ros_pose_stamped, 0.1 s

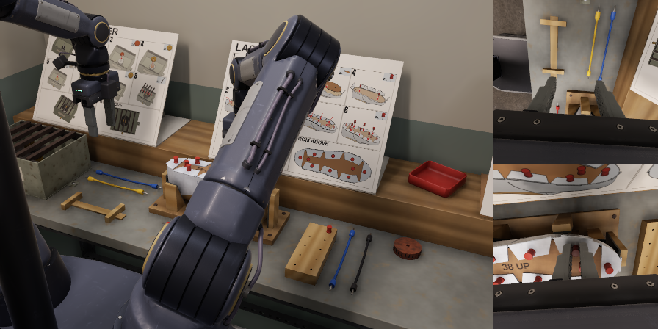R 558 -55 132, 0 0 -100, 1 -100 0, 11. L 485 289 200, 0 0 -100, 100 1 0, 54. Base. Camera -352 -447 689, 80 35 -49, 40 -91 1
right_pose: {position: {x: 0.5579, y: -0.0547, z: 0.1323}, orientation: {x: -1.000, y: -0.005, z: 0.001, w: 0.000}}
right_gripper: {position: 0.0106}
left_pose: {position: {x: 0.4850, y: 0.2889, z: 0.2001}, orientation: {x: -0.704, y: -0.710, z: 0.000, w: 0.001}}
left_gripper: {position: 0.0543}
base: {forward: 0.0000, left: 0.0000, turn_left: 0.000}

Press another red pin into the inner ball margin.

right_pose: {position: {x: 0.5574, y: -0.0541, z: 0.1199}, orientation: {x: -1.000, y: -0.005, z: 0.000, w: 0.001}}
right_gripper: {position: 0.0000}
left_pose: {position: {x: 0.4846, y: 0.2888, z: 0.2003}, orientation: {x: -0.704, y: -0.710, z: 0.000, w: 0.002}}
base: {forward: 0.0000, left: 0.0001, turn_left: 0.000}
